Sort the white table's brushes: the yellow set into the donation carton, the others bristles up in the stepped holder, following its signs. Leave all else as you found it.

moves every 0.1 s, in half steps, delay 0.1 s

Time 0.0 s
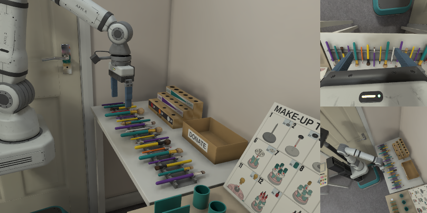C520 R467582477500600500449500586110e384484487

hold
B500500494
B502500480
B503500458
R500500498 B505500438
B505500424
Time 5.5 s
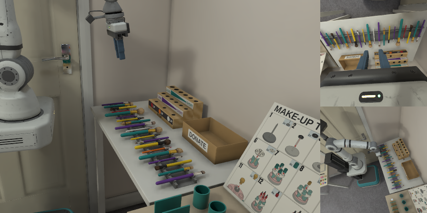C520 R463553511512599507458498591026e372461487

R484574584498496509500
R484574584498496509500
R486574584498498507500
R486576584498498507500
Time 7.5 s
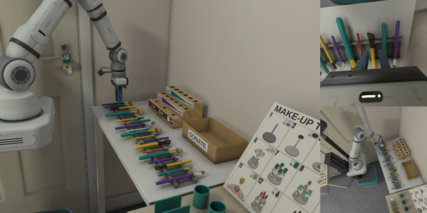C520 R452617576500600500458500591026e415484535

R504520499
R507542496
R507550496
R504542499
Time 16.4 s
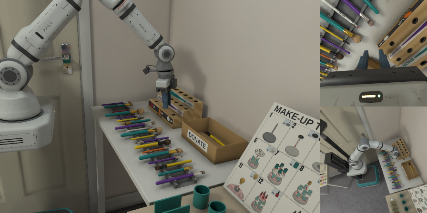C520 R507603528509599505528493596026e433484506

R430508530497460503500
R430510530497460503500
R432514531494460502500
R434518530494460502500
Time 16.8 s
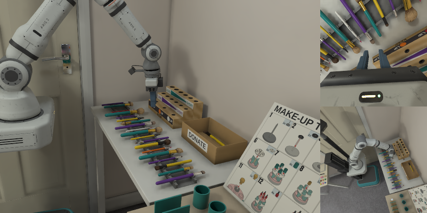C520 R493605534507600504499496600026e427480509

R433520529497460503500
R435524528497462503500
R441530526495464504500
R449536524495470506500
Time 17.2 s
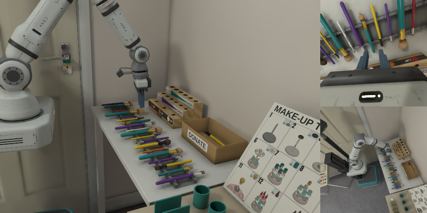C520 R479609540505600502472499596026e423480514

R463540515496478507500
R478538509498486507500
R490524503
hold
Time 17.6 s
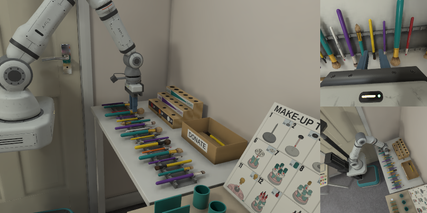C520 R473617543500600500458500591026e426483518

R500500500500500500500
hold
R500504500
R501520498
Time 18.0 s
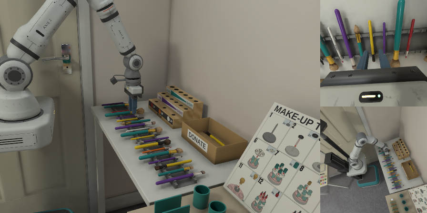C520 R473618544500600500458500591026e426483518

R503540497
R506548498
R504542499
R502526499
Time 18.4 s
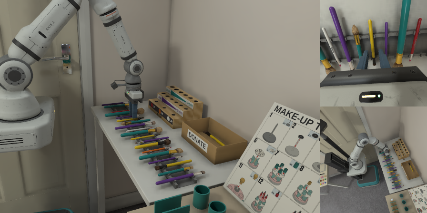C520 R473625543500600500458500591026e432488520

hold
R500500500
R499498498500500500474
hold
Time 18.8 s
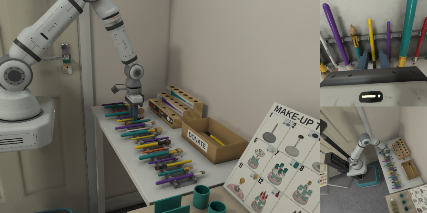C520 R473628543500600500458500591026e432489521

hold
hold
hold
hold
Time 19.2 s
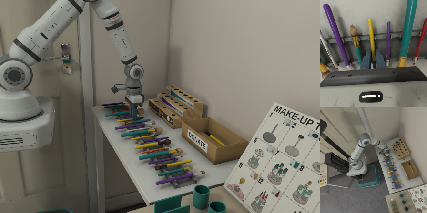C520 R473628543500600500458500591008e432489521

hold
hold
R500478500
R504456499500502500500
R519440488500512500500
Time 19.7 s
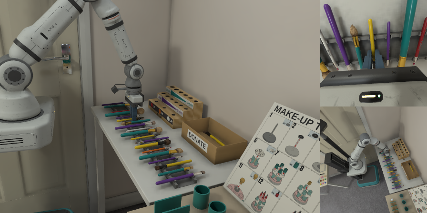C520 R474625543500600500458500591007e430486519

R538438474500522500500
R555448462501532502500
R564460456501538502500
R569472452499540502500
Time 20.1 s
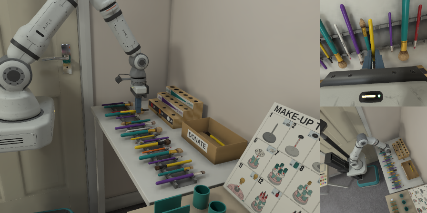C520 R482614537499600501474499597007e429483512

R571478451500540500500
R573482451500542500500
R573484451500542500500
R577486450500540500500
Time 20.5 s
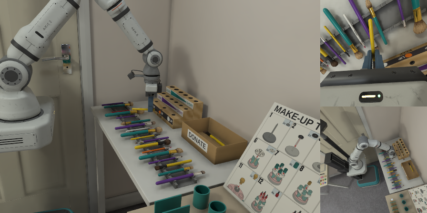C520 R497609527499600501504499600007e435486506

R577490450502540499500
R578490447502540499500
R578492447501540498500
R579494445501540498500
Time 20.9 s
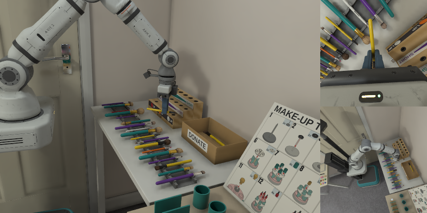C520 R512607516499600503532498595007e442491501

R581494444501540498500
R585496443503540497500
R585498443503540495500
R587500442503540495500
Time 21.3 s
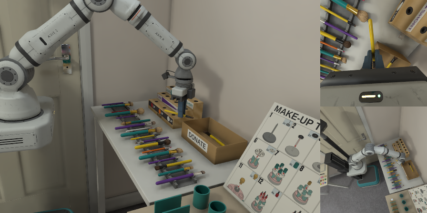C520 R529606505501600504557496582007e451500494

R587500442503540495500
R588502440504540493500
R588504440504540493500
R585506443504536493500
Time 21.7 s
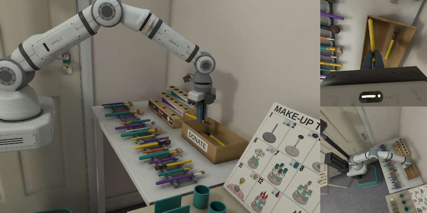C520 R547606493506600506578492562007e460513488

R577508450504532493500
R559510459504526493500
R540512473502518493500
R521508485
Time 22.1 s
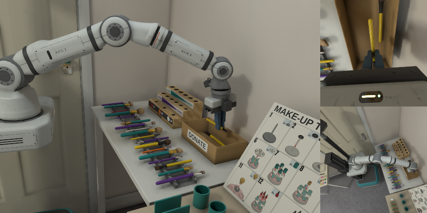C520 R561608483512599507589487544007e466525483

hold
R500498500
hold
hold
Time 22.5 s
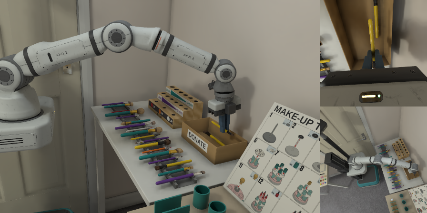C520 R563609482513599506590486542007e466526483

R500500500500502500500
R500510500500500500500
R501526502
R501544504500498500500
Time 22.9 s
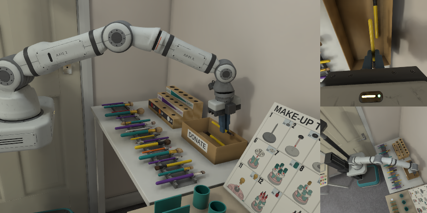C520 R563610482513599506590486542007e466528483

R505556503
R507560504
R507560504
R506550505
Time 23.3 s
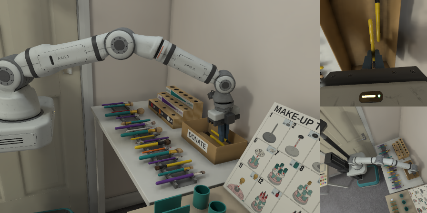C520 R564621483513599506589486542007e469536484

R504538501
R504522501
R500510500
hold
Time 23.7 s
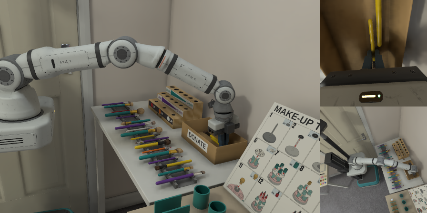C520 R565629483513599506589486542007e470540484

hold
hold
hold
R500498500500500500510
R500498500500500500506
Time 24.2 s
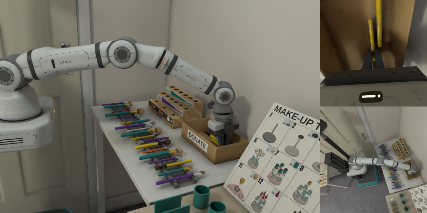C520 R565629483513599506589486542007e470540484

hold
hold
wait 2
R498480499
R495456497
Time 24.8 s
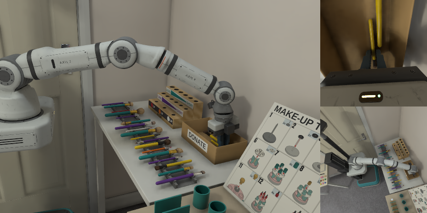C520 R565628483513599506589486542013e470539484

R490428495500498500500
R480416496500496500500
R461420501498484501500
R440432508495470504513
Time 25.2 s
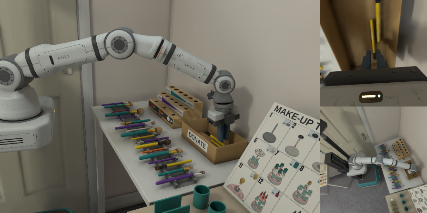C520 R562614482513599506588485544013e465525483

R429450513493462504500
R427466514493462504500
R427478514494462502500
R429484515494460502500
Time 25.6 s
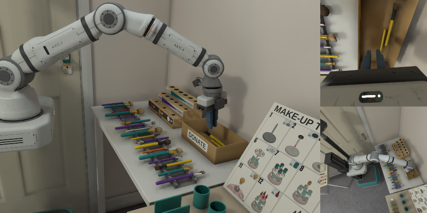C520 R548605485510599505574490566013e456507485

R429488515494460502500
R431492515494460502500
R431496515496462501500
R433496514496462501500
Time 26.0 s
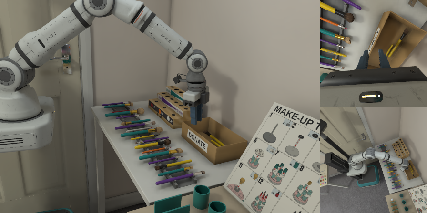C520 R534603488509600503552493585026e448496487

R434498516494460502500
R434500516494460502500
R434504516496460501500
R435506513496462501500
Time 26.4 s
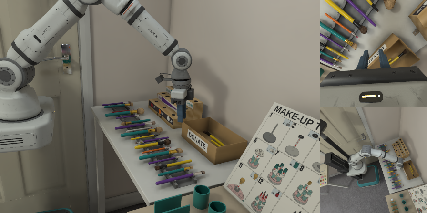C520 R520603491507600502527496596026e440488489

R436508515496462501500
R436510515496460501500
R436512515496460501500
R438516515496460501500
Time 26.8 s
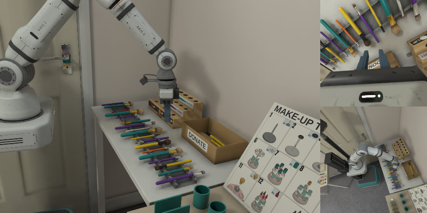C520 R507605494507600502499499600026e434483491

R438522515497462503500
R438526515497462503500
R443532513497464505500
R452536513497468505500
